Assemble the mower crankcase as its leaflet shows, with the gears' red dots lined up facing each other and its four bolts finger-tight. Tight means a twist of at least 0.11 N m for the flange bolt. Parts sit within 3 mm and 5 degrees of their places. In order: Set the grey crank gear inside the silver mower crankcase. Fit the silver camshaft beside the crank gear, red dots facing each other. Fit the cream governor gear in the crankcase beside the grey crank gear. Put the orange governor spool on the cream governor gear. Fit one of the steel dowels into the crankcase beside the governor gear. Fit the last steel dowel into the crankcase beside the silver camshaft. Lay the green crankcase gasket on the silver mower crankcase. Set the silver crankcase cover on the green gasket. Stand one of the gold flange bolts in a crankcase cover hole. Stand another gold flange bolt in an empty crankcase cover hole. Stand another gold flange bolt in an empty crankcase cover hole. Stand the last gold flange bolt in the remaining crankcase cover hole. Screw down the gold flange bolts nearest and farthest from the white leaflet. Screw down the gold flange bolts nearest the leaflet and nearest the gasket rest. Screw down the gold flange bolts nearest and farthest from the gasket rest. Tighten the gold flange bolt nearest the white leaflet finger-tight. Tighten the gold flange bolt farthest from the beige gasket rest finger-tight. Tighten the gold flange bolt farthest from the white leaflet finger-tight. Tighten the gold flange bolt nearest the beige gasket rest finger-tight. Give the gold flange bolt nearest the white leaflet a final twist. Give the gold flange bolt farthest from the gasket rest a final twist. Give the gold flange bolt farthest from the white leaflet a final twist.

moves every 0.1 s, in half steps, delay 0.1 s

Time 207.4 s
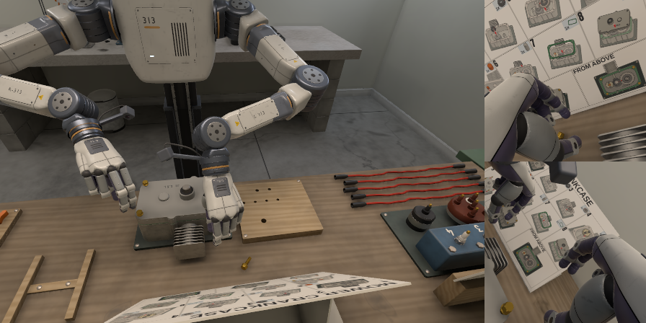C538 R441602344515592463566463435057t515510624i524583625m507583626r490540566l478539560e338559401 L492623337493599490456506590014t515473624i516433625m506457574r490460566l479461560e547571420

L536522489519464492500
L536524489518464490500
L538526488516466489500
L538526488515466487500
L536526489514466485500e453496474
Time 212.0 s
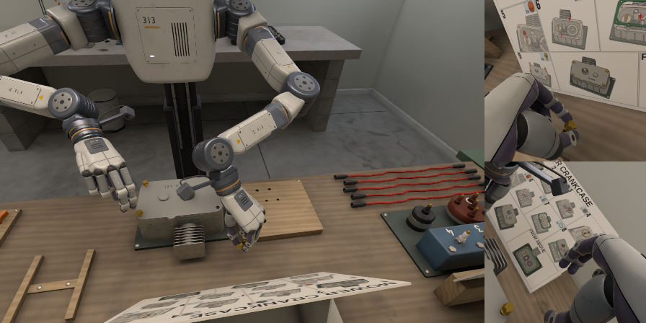C538 R441602344515592463566463435057t515510624i524583625m507583626r490540566l478539560e338559401 L504629339490599486419500559002t515465624i515440626m507456567r490458560l478459554e546575421

L489470530470510523500t501491498m500499498r500499498l500499499
L489470530470510526500t501492497e557504553
L489472530470508526500t501493498i501507498m500500499
L489472530471508525500t501494498i501506498l501500500
L488474528471510525500m500501501r500501501l501501501
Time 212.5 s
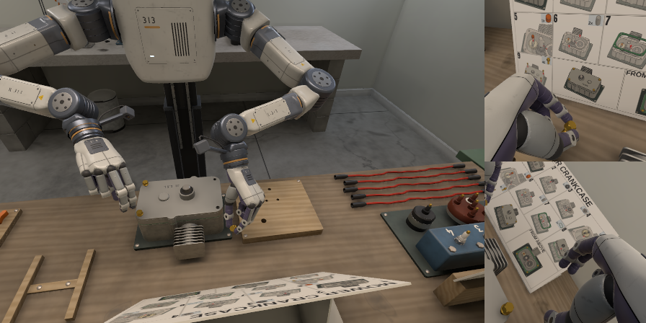C538 R441602344515592463566463435057t515510624i524583625m507583626r490540566l478539560e338559401 L500622345468587463424500565002t515465624i516441626m507455565r490457558l478459553e559577434

L488474528472510527500i501505499
L488478528472508527500m500500502r500501502l500501501
L490478527472508527500t501495499
L490480527471508528500
L490480527472510530500e522510556
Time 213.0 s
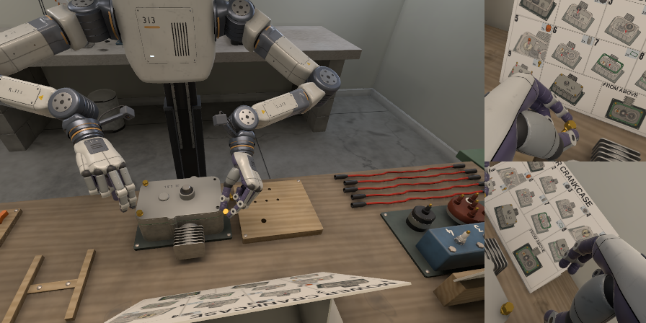C538 R441602344515592463566463435057t515510624i524583625m507583626r490540566l478539560e338559401 L497614351447566447429500571002t515465624i516440626m507456567r490459560l478460554e567581449

L488482528473510528500e518512553
L487482526473508528500t502494498i501507497e511518551
L487488526473508528500t501495499i500506498l501500501e503528554
L487492524477508526500t501494498i500507498e495538555
L493512517484506519500t501493498i501507498l501500500e484548550
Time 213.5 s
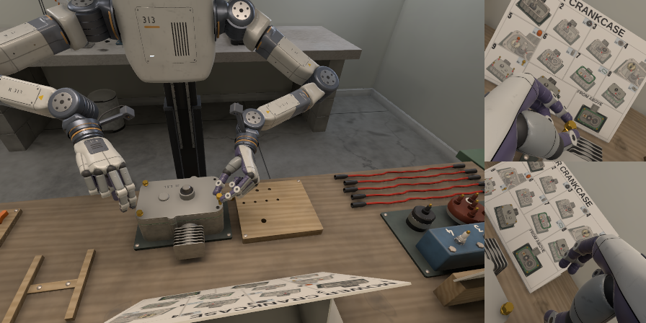C538 R441602344515592463566463435057t515510624i524583625m507583626r490540566l478539560e338559401 L493609358430538440435500576002t516465625i515440626m507456568r490459560l479460555e569586462

L494530509491504511500t501492498i501508498m500500499r500500499e475552542
L500528503t501491497i501509497m500500498r500499498l500499498e481536525
L500512500t501494498i501506498
Lm499500500r499500500l500499500
Lt501495499r500501501l500501501
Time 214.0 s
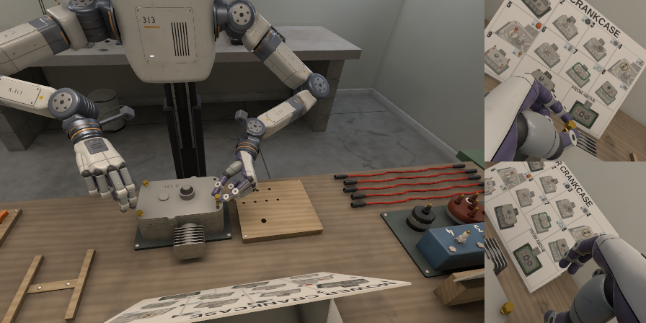C538 R441602344515592463566463435057t515510624i524583625m507583626r490540566l478539560e338559401 L492614359427532440437500577002t516465624i516440626m507456566r490458558l479459553e566593468

Lm500501501
L500504500500500503500t500495499m500501501r500500501
L501510502501500504500
L501516502501500504500e488518514
L500514500e484522516
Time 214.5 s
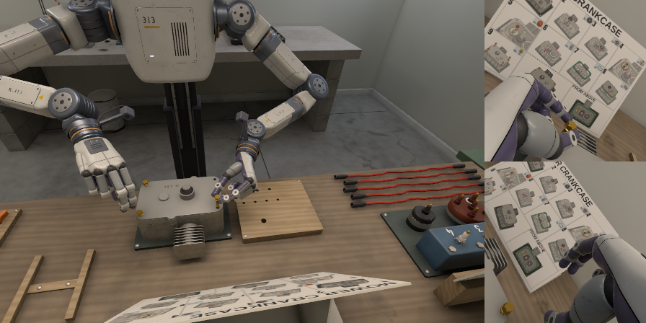C538 R441602344515592463566463435057t515510624i524583625m507583626r490540566l478539560e338559401 L492615359426531440437498577002t516465625i516441626m506457567r490459560l478460554e565595469

L498512501
hold
hold
hold
L500512500
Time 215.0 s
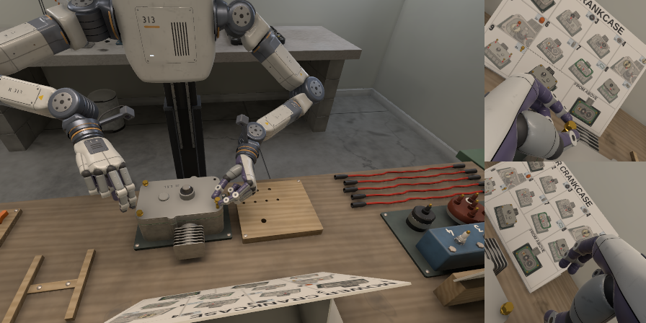C538 R441602344515592463566463435057t515510624i524583625m507583626r490540566l478539560e338559401 L492617359426530440437498577002t516465625i516441626m506457567r490459560l478460554e564597471

L500522500e484520511
L500526500e481524515
L500516500e485520513
L500508500
hold
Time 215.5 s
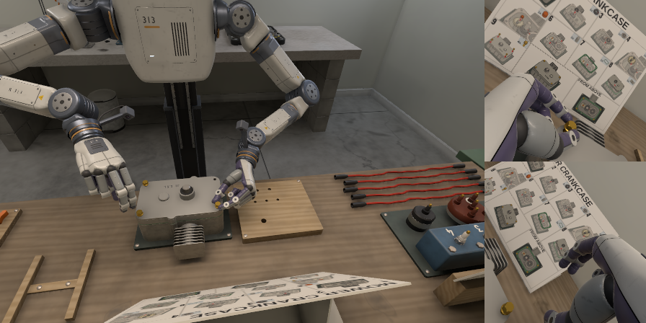C538 R441602344515592463566463435057t515510624i524583625m507583626r490540566l478539560e338559401 L492621359426530440437498577001t516465624i516442625m506457567r490459560l478460554e560601473

hold
Lt500496499i501504499l500500501
Lt500498500i500502500l500500501
Lt500501500i500499500l500500499
L500500500t501503500i500497500l500500499
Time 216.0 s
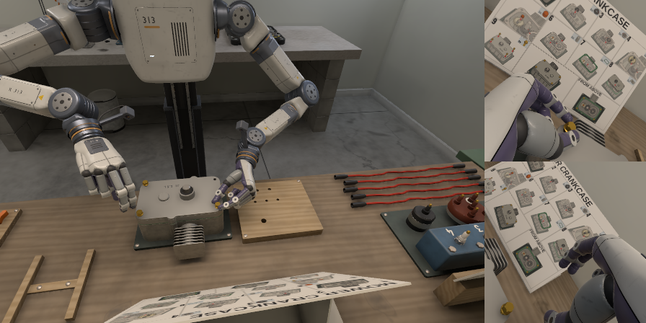C538 R441602344515592463566463435057t515510624i524583625m507583626r490540566l478539560e338559401 L492621359426530440437498577003t515466625i516441626m506457567r490458560l478460555e560601473

Lt501505499i500495499
Lt500506499i499494499m500500502r500500502l500500502
Lt499504500i499495500m500500505l500500503
Lm500500505r500500503
Lm500501503
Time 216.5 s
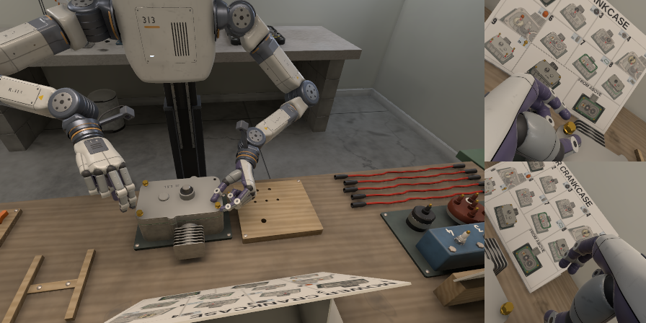C538 R441602344515592463566463435057t515510624i524583625m507583626r490540566l478539560e338559401 L492621359426530440437498577012t515472625i515434625m506457572r490458562l478460556e560601473

L505492504m500500502r500500502l501500502
L510482508i500501500r500500502
L516472513
L518468515m500499501r500501501l500500501
L512478511r500501501
